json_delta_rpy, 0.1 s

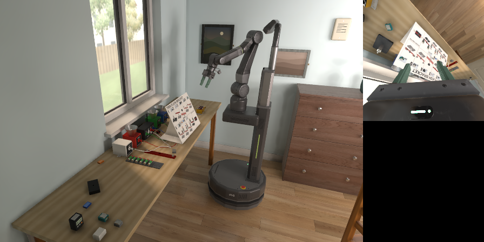R 326 195 359, 28 31 -91, -74 67 0, 70. Base. Camera -175 2056 870, 32 -86 -40, -94 -35 1

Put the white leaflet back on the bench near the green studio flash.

{"done": true}
